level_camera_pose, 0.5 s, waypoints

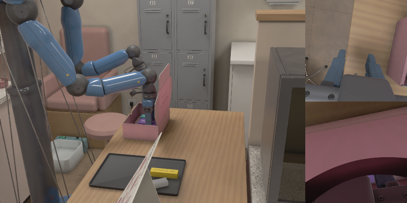R -34 702 1476, 0 100 0, -25 0 -97, 54. L -25 627 1696, 40 91 -10, -24 0 -97, 40. Base. Camera 730, -1 38 93, 100 3 0
R492675619500600500475500403054 L494657674540591490476500403040 B500500500

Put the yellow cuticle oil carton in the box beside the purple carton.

R492678619500600500475500403062
